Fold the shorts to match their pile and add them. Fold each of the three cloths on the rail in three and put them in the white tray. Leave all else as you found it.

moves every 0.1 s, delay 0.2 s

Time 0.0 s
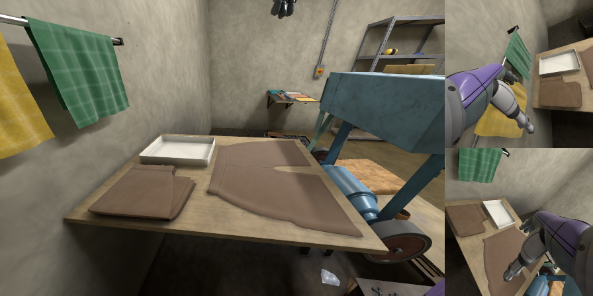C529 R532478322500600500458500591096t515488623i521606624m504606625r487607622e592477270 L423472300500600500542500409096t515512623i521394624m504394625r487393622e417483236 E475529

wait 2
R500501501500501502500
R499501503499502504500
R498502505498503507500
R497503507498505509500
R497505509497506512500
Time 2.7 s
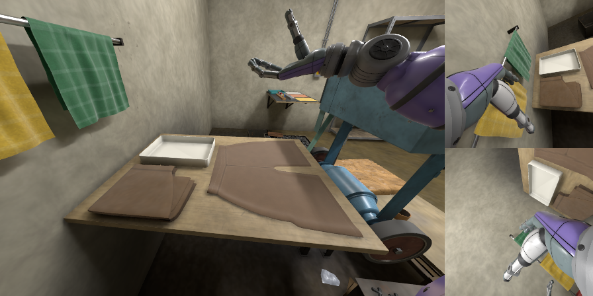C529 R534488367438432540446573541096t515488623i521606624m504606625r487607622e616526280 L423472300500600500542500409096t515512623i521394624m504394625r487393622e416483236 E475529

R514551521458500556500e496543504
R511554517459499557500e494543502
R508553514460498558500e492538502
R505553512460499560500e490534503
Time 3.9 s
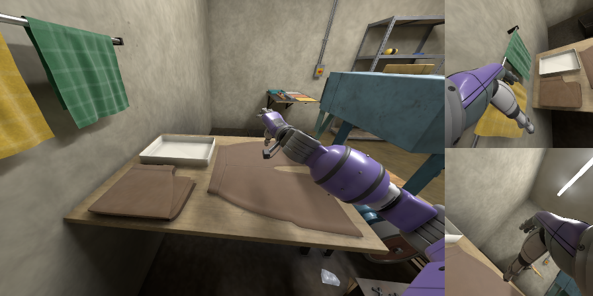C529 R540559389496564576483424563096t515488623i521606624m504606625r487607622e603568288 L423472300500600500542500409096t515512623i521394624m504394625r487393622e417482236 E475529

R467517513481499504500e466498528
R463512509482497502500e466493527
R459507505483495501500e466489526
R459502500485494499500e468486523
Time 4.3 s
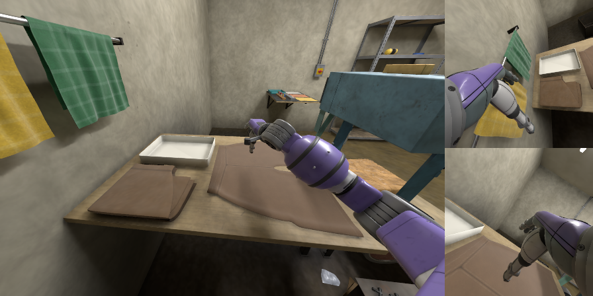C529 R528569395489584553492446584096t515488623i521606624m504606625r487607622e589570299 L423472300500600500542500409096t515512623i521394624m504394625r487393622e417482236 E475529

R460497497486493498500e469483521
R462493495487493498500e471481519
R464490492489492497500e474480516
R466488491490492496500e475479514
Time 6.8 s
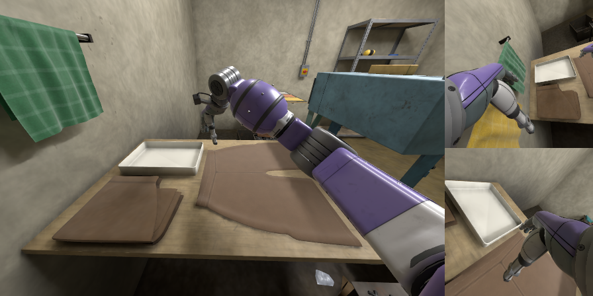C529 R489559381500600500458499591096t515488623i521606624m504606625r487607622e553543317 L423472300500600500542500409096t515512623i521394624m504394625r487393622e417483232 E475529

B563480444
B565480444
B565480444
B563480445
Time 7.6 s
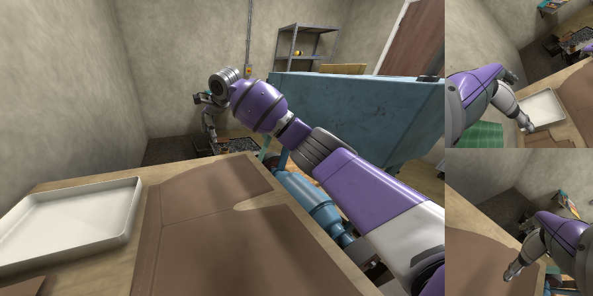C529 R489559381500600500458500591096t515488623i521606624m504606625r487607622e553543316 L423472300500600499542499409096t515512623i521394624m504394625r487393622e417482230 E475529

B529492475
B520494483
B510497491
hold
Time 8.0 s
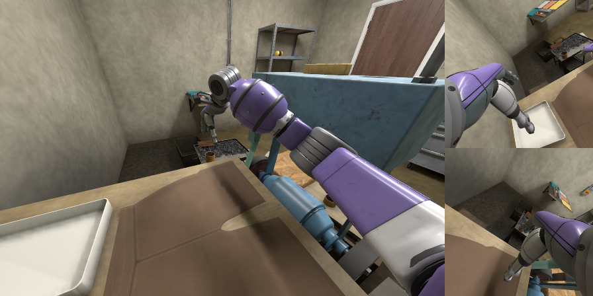C529 R489559381500600500458500591096t515488623i521606624m504606625r487607622e554543318 L423472300500600499542500409096t515512623i521394624m504394625r487393622e417482233 E475529

hold
hold
hold
hold
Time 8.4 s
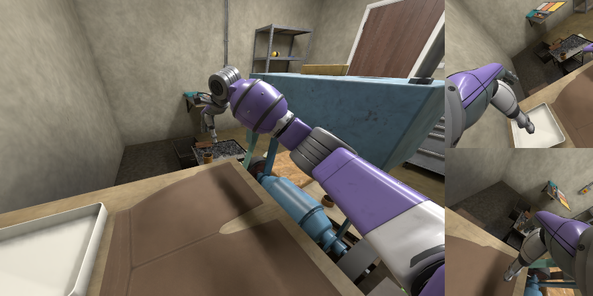C529 R489559381500600500458499591096t515488623i521606624m504606625r487607622e554543320 L423472300500600500542500409096t515512623i521394624m504394625r487393622e417483236 E475529

hold
hold
E505505
E525522
E552546
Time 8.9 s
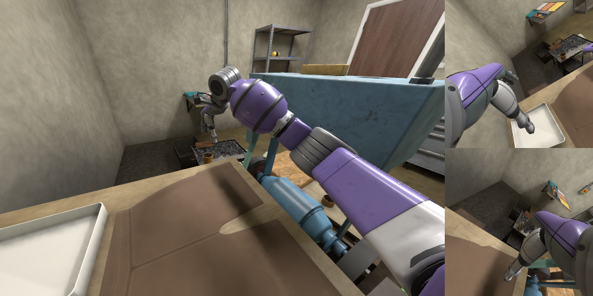C529 R489559381500600500458500591096t515488623i521606624m504606625r487607622e554543319 L423472300500600500542500409096t515512623i521394624m504394625r487393622e417483236 E475529

E572563
E571562
E548542
hold
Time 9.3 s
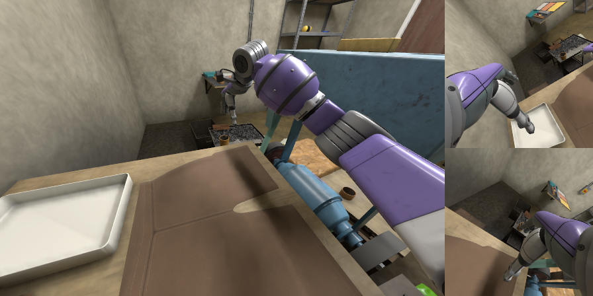C537 R514556382500600500473500596096t515488623i521606624m504606625r487607622e569540310 L436469313500600500527500404096t515512623i521394624m504394625r487393622e419479250 E485537

hold
hold
hold
hold
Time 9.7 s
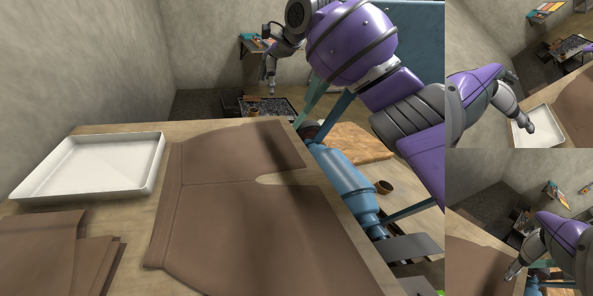C545 R539553380500600500490500599096t515488623i521606624m504606625r487607622e581537300 L451466324500600500511500401096t515512623i521394624m504394625r487393622e424476265 E494546

hold
R500500501t500503501i500497501m500497500r500497500 L501508503t500497501i500503501m500503500r500503500
R501500501t500508501i500492501m500491500r500491500 L502517506t500492501i500508501m500509500r500509500
R502501503t500512501i500489501m500488500r500488500 L503526510t500488501i500511501m500512500r500512500
R503502504t500512500i500488500m500488500r500488500 L504533512t500488500i500512500m500512500r500512500
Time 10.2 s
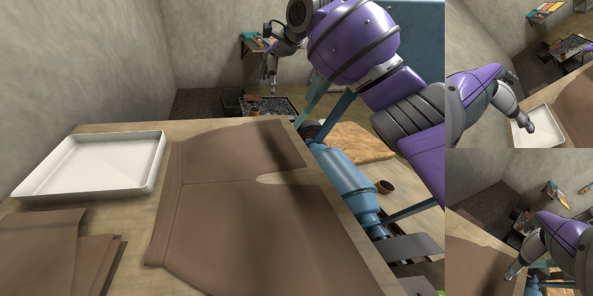C546 R539553380500600500490500599096t515489624i521604625m504605625r488605622e581536300 L451468325500600500511500401096t515511624i521396625m504396625r488395622e423477266 E494546

R503503504t500511500i500489500m500488500r500488500 L505537513t500489500i500511500m500512500r500512500
R504504503t500512500i500489500m500488500r500488500 L505539514t500488500i500511500m500512500r500512500
R505505504t500503500i500494500m500492500r500493500 L505541514t500497500i500506500m500507500r500507500e485524507
R505505504t500510500i500496500m500499500r500496500 L504541513t500491500i500503500m500501500r500505500e486522505
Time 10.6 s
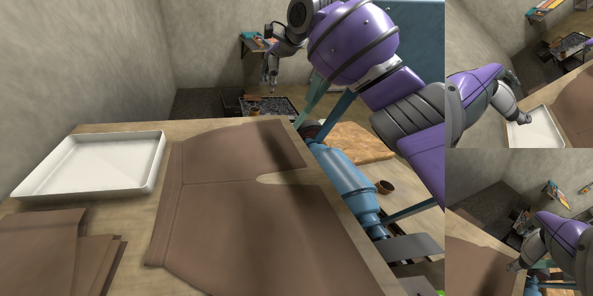C546 R540554381500600500490500599069t515505624i521588626m504589625r488589622e581536300 L453482330500600500511500401069t515495624i521412626m504412625r488411622e417485270 E494546

R505506504t500501500m500498500r500498500 L504541512500501500500t500499500i500501500m500502500r500502500e487523505
R506507504t500504500i500496500m500496500r500496500 L504540512t500496500i500505500m500504500r500504500e489522505
R506508504500501500500t500505500i500496500m500497500r500497500 L504540513t500495500i500504500m500503500e491521505
R507508504t501519498i500489499m500495499 L504541512t501481498i500510499m500505499r500502500e492522505
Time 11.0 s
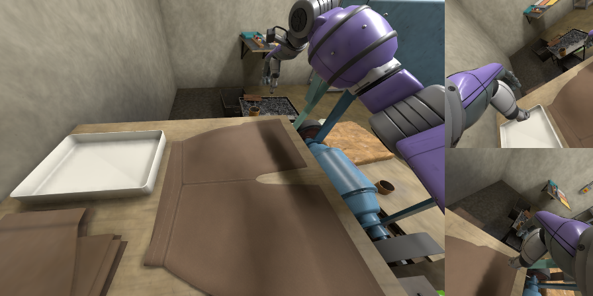C546 R543556383500600500490500599056t515512624i521583626m504583625r488582622e581537299 L455500335500600500510500400057t515488624i521417626m504417625r488418622e411495273 E494546

R507509504t500501500i500499500m500499500 L503541511t500499500i500501500m500501500e492522504
R507509504 L503541511m500501500e493520503
R507510505 L503542511
R507510505 L502541510
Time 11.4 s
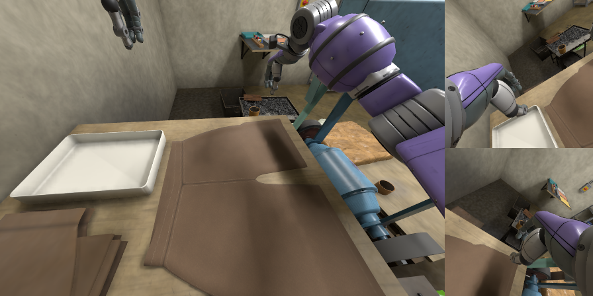C546 R545560384500600500491500600042t516521624i521576625m504579625r488580622e582539299 L457518340500600500510500400043t516480624i521423625m504421625r488420622e408504275 E494546

R507510504 L502541510
R507510504 L502542510
R508512505 L502542509500501500500
R508513505 L501542509e495518499
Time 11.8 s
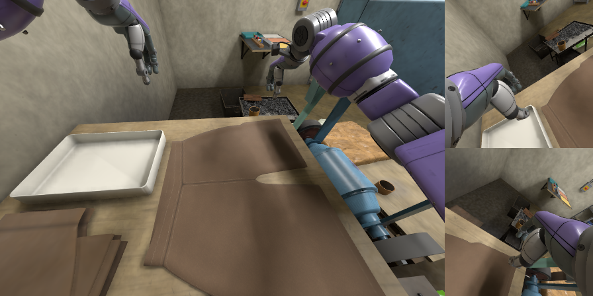C546 R549564386500600500491500600049t515515624i521579626m504580625r488580622e582540299 L458535345500600500510500400050t515486624i521421626m504421625r488420622e405513276 E494546

R509515505 L501542509
R510516505 L501542508
R511518505 L502542507
R512520505 L501543508
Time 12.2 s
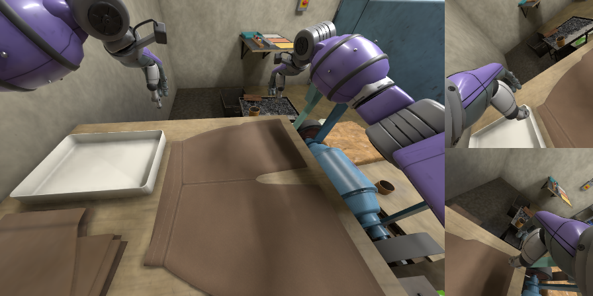C546 R552570389500600500491500600050t515515624i521579626m504580625r488580622e583542298 L458553349500600500509500400050t515486624i521421626m504421625r488420622e404522277 E494546

R512521505 L501543508
R512523505 L501543507e502519501
R512523505 L501541506e501515500
R511521504 L500538505
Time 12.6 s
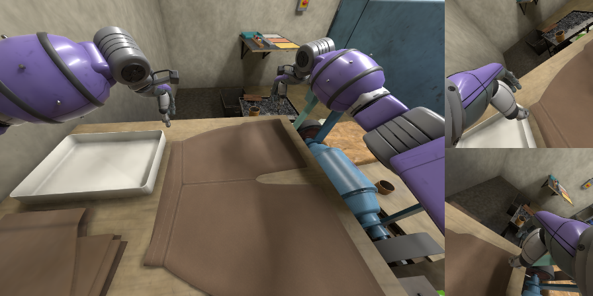C546 R557578391500600500491500600050t515515624i521579626m504580625r488580622e583545297 L459571352500600500509500400050t515486624i521421626m504421625r488420622e404531277 E494546

R509518503 L500531504
R507513503 L500522503
L500511502
R501502500
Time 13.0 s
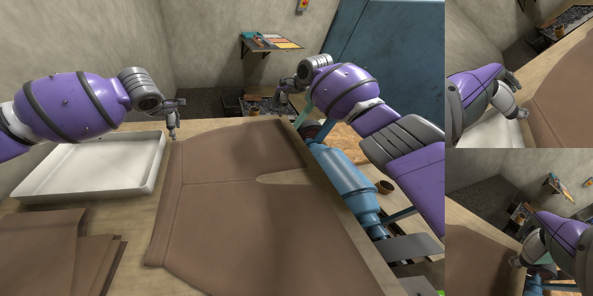C546 R562587392500600500491500600050t515515624i521579626m504580625r488580622e583548297 L459586354500600500509500400050t515486624i521421626m504421625r488420622e405537278 E494546

R500500500 L500500500
hold
R500502500 L500502500
R500510501 L499510501
R499519502 L499518502
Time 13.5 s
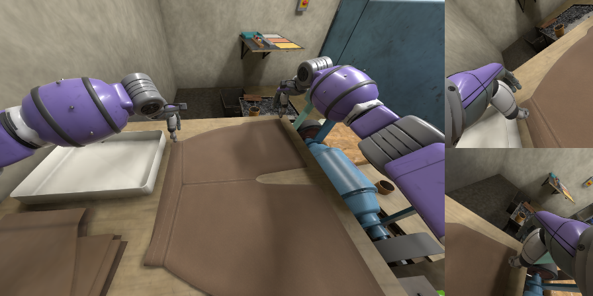C546 R562588393500600500491500600050t515515624i521579626m504580625r488580622e583549297 L459588354500600500509500400050t515486624i521421626m504421625r488420622e406539278 E494546

R499523503 L499523502
R500522502 L500522502
R500513501 L500514501
R500505500
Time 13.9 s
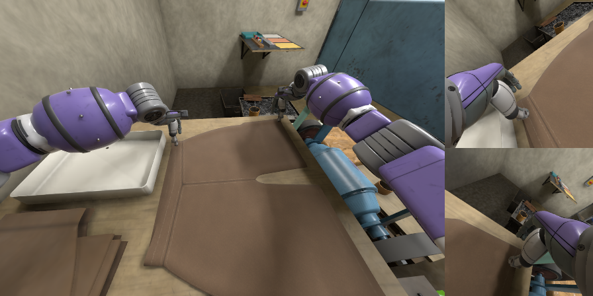C546 R562594393500600500491500600050t515515624i521579626m504580625r488580622e581551297 L459594355500600500509500400050t515486624i521421626m504421625r488420622e406542277 E494546

hold
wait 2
R500501500 L500501500
R500503500 L500503500
R500504500 L500504500
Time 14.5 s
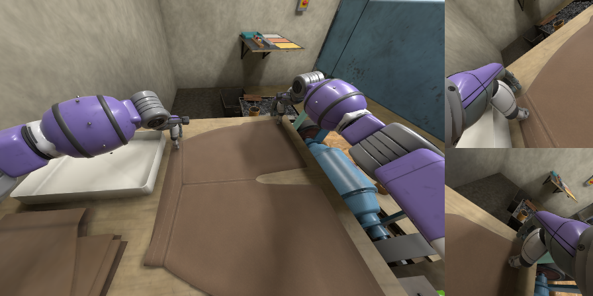C546 R562598394500600500491500600050t515515624i521579626m504580625r488580622e580553297 L459598355500600500509500400050t515486624i521421626m504421625r488420622e407544277 E494546

R500503500 L500504500
R500503500 L500503500
R500504500 L500503500
R500504500 L500503500
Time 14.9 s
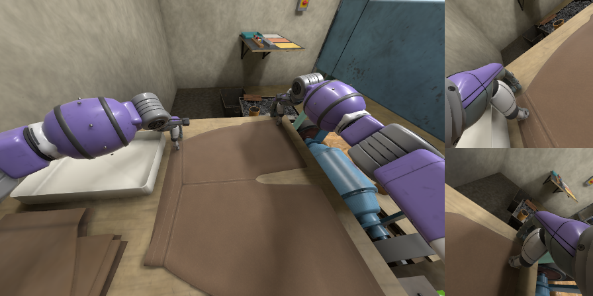C546 R562599394500600500491500600050t515515624i521579626m504580625r488580622e580553296 L459599355500600500509500400050t515486624i521421626m504421625r488420622e407545277 E494546

R500505500 L500504500
hold
hold
hold
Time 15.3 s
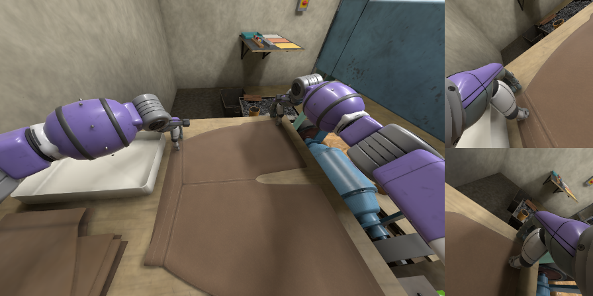C546 R562600394500600500491500600050t515514624i521579626m504580625r488580622e580553297 L459600355500600500509500400050t515485624i521421626m504421625r488420622e407545278 E494546

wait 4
Rt501501500i500499500m500499500r500495500 Lt500498500i500501500r500505500
Rt501509499i500495499m500497499r500494500 Lt501492500i500505500m500502500r500506500
Rt501502500i500498500m500499500r500497500 Lt500498500i500501500m500501500r500503500
Rt501510499i500495500m500497500r500497500 L499504500t501491499i500504499m500503500r500503500
Rt500501500i500499500m500499500r500499500 Lt500498500i500502500r499500500
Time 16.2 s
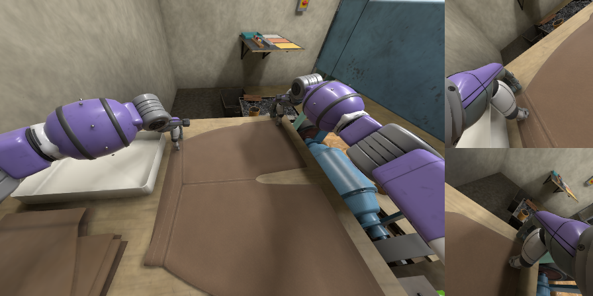C546 R562600394500600500491500600048t515515624i521578625m504578625r488576622e579553297 L459600355500600500509500400048t515485624i521422626m504421625r488424622e407545278 E494546

R501504500t501505500i500497500r500497500 Lt501495500i500503500m500501500r500503500
Rt501515498i500492499m500496499r500496500 Lt501486498i500507499m500503499r500503500
R501505500t500502500i500499500m500500501r500499500 Lt500497500i500501500m500501500r500501500
Rt501509499i500496499m500497500r500497500 Lt501490498i500505499m500504499r500503500
